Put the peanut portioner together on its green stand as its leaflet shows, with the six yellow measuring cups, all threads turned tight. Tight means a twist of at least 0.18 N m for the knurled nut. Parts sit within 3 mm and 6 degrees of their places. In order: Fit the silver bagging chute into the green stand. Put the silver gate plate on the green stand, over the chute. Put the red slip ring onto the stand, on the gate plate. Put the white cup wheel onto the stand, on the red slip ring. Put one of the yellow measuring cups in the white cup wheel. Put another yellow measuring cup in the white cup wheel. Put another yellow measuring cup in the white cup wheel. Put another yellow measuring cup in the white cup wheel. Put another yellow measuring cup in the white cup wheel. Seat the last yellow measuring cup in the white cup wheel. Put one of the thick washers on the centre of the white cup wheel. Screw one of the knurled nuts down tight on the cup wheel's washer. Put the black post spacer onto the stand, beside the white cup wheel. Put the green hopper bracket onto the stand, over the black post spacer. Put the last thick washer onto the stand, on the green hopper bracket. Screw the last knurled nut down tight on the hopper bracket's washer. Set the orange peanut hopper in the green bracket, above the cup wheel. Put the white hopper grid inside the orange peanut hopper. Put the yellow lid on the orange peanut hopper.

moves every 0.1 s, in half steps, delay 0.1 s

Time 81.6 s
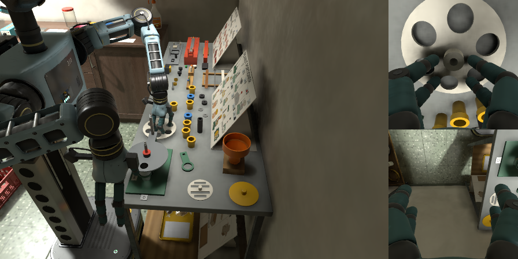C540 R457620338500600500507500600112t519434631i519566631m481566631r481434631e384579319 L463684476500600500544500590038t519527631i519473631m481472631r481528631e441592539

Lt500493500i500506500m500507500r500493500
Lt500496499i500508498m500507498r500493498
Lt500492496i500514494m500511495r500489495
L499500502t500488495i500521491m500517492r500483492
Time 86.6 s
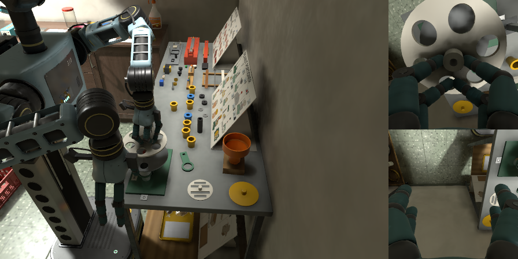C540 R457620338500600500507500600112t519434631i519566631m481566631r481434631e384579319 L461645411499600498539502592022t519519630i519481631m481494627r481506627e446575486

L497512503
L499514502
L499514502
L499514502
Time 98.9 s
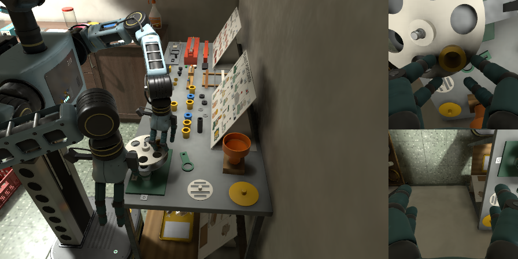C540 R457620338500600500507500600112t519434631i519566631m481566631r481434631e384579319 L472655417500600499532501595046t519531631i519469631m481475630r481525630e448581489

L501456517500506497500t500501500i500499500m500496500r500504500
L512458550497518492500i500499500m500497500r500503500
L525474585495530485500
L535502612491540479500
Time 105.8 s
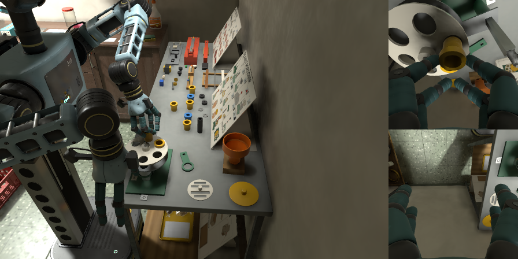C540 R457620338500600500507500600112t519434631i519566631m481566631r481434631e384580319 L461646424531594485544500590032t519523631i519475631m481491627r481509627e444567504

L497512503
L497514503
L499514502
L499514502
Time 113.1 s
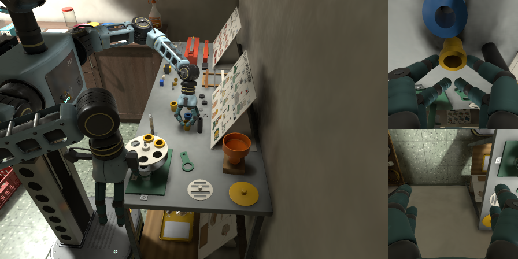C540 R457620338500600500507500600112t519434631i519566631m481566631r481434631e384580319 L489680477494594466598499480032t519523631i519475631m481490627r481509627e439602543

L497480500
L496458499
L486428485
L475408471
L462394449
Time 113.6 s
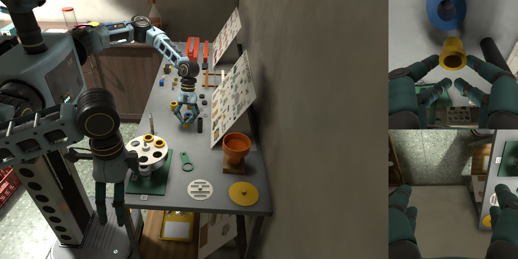C540 R457620338500600500507500600112t519434631i519566631m481566631r481434631e384580319 L489675477494594466598499480032t519523631i519475631m481491627r481509627e438600544

L450390436e502448491
L442390424
L437390420
L436390418
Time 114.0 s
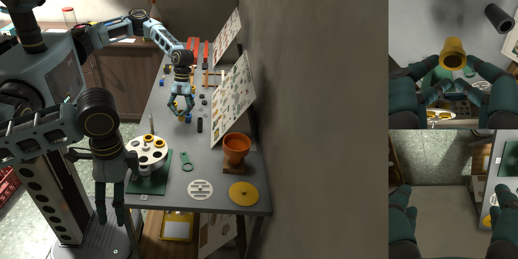C540 R457620338500600500507500600112t519434631i519566631m481566631r481434631e384580319 L483658467494594466598499481032t519523631i519475631m481491627r481509627e438592544

L436390418
L437390417
L437390417
L435394416e512444449
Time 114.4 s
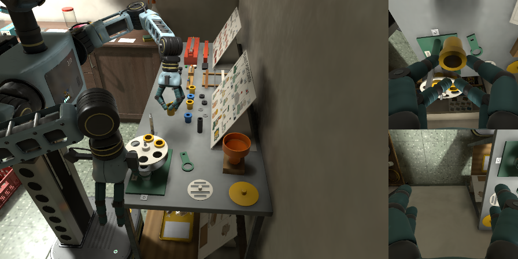C540 R457620338500600500507500600112t519434631i519566631m481566631r481434631e384579319 L473641454494594466598499481032t519523631i519475631m481491627r481509627e439584540

L432402413499500502500e511440441
L426430405
L420466397
L420516397
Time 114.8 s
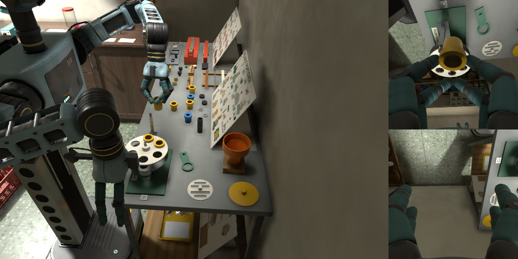C540 R457620338500600500507500600112t519434631i519566631m481566631r481434631e384579319 L463626440494594466598499481032t519523631i519475631m481491627r481509627e441575531

L423554402
L431580412
L437590422
L452584443
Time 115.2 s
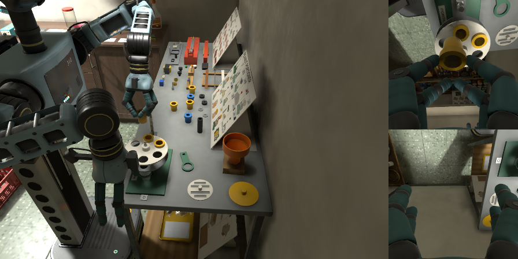C540 R457620338500600500507500600112t519434631i519566631m481566631r481434631e384579319 L451631424494594467598500481032t519523631i519475631m481491627r481509627e445572518

L468568464
L483546483
L491524495
hold
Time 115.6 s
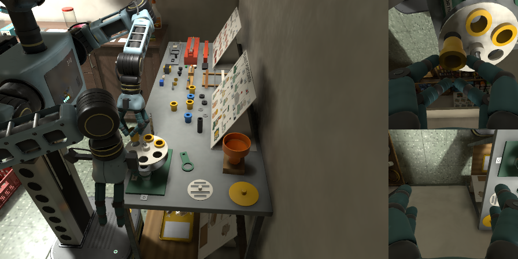C540 R457620338500600500507500600112t519434631i519566631m481566631r481434631e384579319 L446642416494594466598500481032t519523631i519475631m481491627r481509627e447575510

hold
hold
hold
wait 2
L499500504
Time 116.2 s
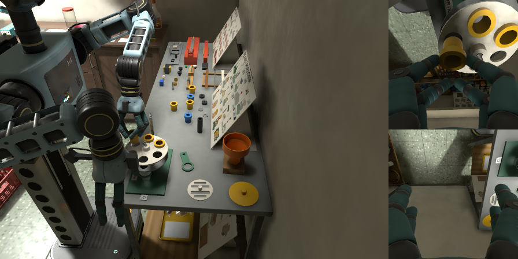C540 R457620338500600500507500600112t519434631i519566631m481566631r481434631e384579319 L445644416494594466598500481032t519523631i519475631m481491627r481509627e448575510

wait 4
L497504500
L497508500
L498512499
L498512499
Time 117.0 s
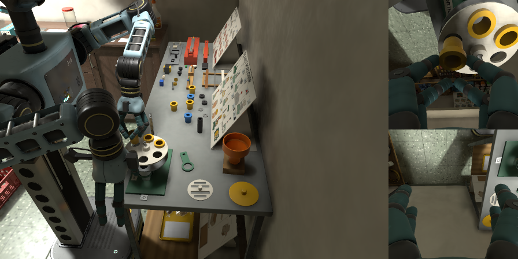C540 R457620338500600500507500600112t519434631i519566631m481566631r481434631e384579319 L445644416494594466598500481032t519523631i519475631m481491627r481509627e448576510

L498510499
L499510502
L499510502
L497510503
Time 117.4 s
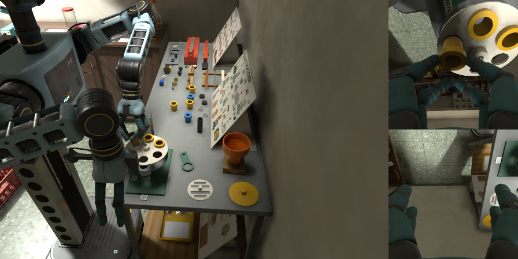C540 R457620338500600500507500600112t519434631i519566631m481566631r481434631e384579319 L445646415493594466598500481032t519523631i519475631m481491627r481509627e448576509

L497512503
L497512503
L497514503
L497514503
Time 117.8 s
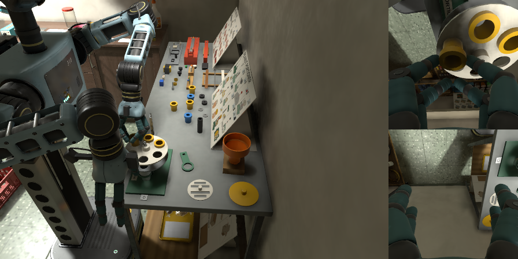C540 R457620338500600500507500600112t519434631i519566631m481566631r481434631e384579319 L445648416494594466598500481032t519523631i519475631m481491627r481509627e448577509

L497514503
L497514503
L497514503
L497514503
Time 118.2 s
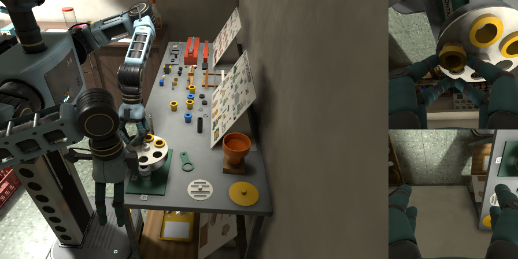C540 R457620338500600500507500600112t519434631i519566631m481566631r481434631e384579319 L445651416494594466598500481032t519523631i519475631m481491627r481509627e449578508

L499514504
hold
hold
L499500502
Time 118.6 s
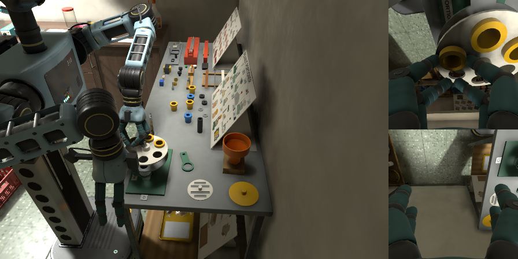C540 R457620338500600500507500600112t519434631i519566631m481566631r481434631e384579319 L445653416493594466598500481032t519523631i519475631m481491627r481509627e449579508

hold
hold
L499500502t500493498i500512497
Lt500498499i500503499
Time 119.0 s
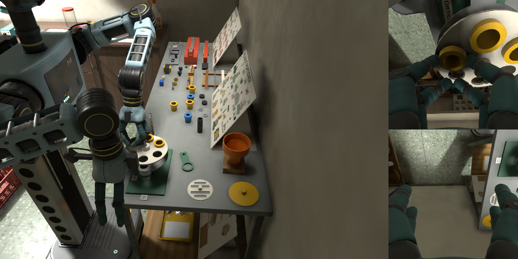C540 R457620338500600500507500600112t519434631i519566631m481566631r481434631e384579319 L445653416494594466598500481032t519523631i519475631m481491627r481509627e449579508

Lt500501500i500499500m500499500r500501500
Lt500504500i500497500m500496500r500504500
Lt500506500i500495500m500492501r500508501
Lt500508501i500494500m500486503r500515503
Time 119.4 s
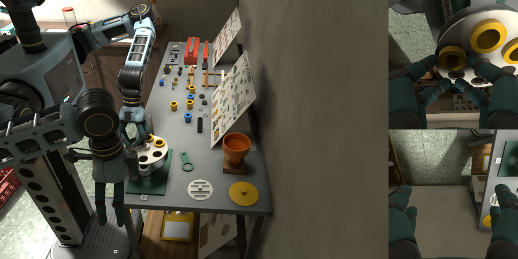C540 R457620338500600500507500600112t519434631i519566631m481566631r481434631e384579319 L445653416494594466598500481037t519525631i519472632m481488627r481511627e449579508

Lt500508500i500497499m500486503r500515503
Lt500506500i500501499m500488502r500512502
L497494503t500504500i500502500m500493502
L497474503m500496501r500504501e495486503
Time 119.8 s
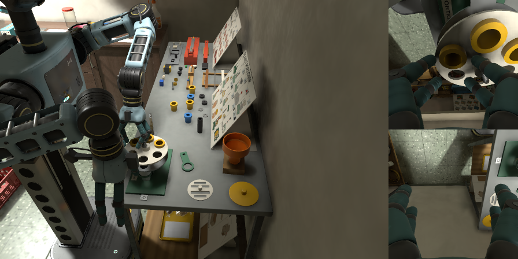C540 R457620338500600500507500600112t519434631i519566631m481566631r481434631e384579319 L445653416494594466598500481047t519533631i519469631m481474630r481526630e449579508

L499448510500498500500t500502500i500499500m500496501r500504501e490476512
L507422532500494500500t500500501i500499500e482466540
L513410561500492500500t500498500
L521408592500488500500t500497500
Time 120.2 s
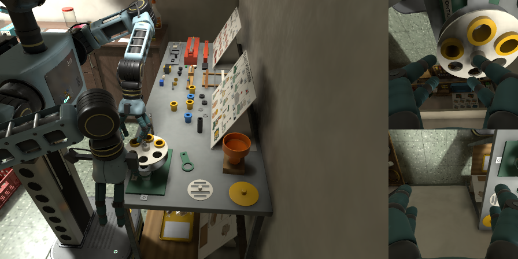C540 R457620338500600500507500600112t519434631i519566631m481566631r481434631e384579319 L446645418494594466598499483049t519534631i519469631m481470631r481530631e448576510

L527420613500484500500
L531444627502482501500t500498500
L533472634502482501500
L533506637502482501500
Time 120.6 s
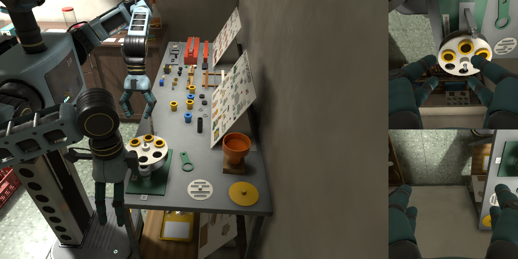C540 R457620338500600500507500600112t519434631i519566631m481566631r481434631e384579319 L451633435498594465600499491046t519531631i519469631m481469631r481531631e442572527

L533532639502480501500
L532550638502480501500e434546604
L532558638502480501500
L532560638502480501500
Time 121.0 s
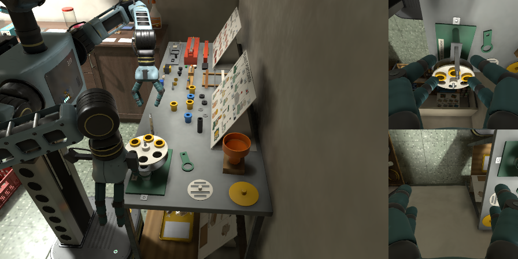C540 R457620338500600500507500600112t519434631i519566631m481566631r481434631e384580319 L457637456501593464600499501046t519531631i519469631m481469631r481531631e432578546

L532560638502480501500
L532560638504480501500
L532560638504480501500
L532560638503480500500
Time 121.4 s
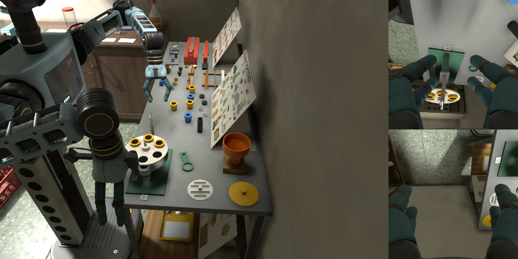C540 R457620338500600500507500600112t519434631i519566631m481566631r481434631e384580319 L462646477504593465599500512046t519531631i519469631m481469631r481531631e420587559

L532562638503480500500
L533562637503480500500
L533562637503480500500
L531562632503480500500
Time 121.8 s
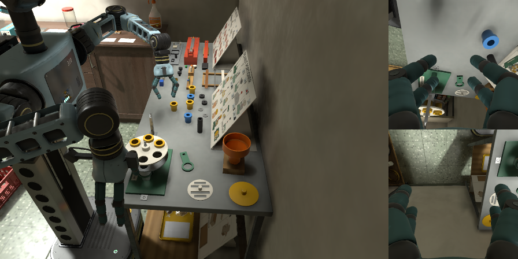C540 R457620338500600500507500600112t519434631i519566631m481566631r481434631e384580319 L468656498508594465597500522046t519531631i519469631m481469631r481531631e407595567

L528562621503482500500
L520560594503486500500
L512554563503490500500
L505538534
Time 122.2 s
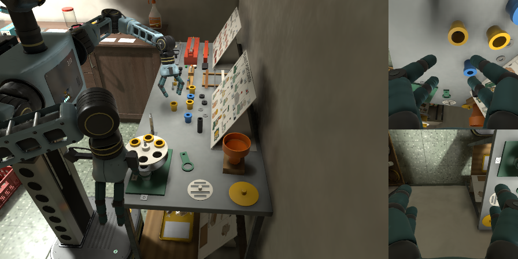C540 R457620339500600500507500600112t519434631i519566631m481566631r481434631e384580319 L473665516511594467595500531046t519531631i519469631m481469631r481531631e400600569

hold
hold
L497502503
hold
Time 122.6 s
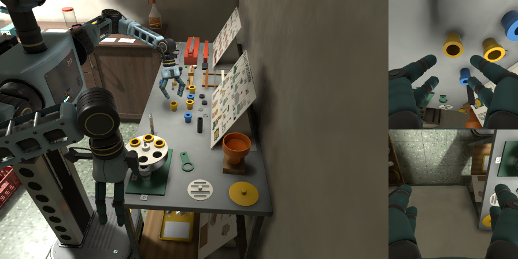C540 R457620339500600500507500600112t519434631i519566631m481566631r481434631e384579319 L473669518511594467595500533046t519531631i519469631m481469631r481531631e400600569

hold
L501516493
L503534487
L503548481
L503550481
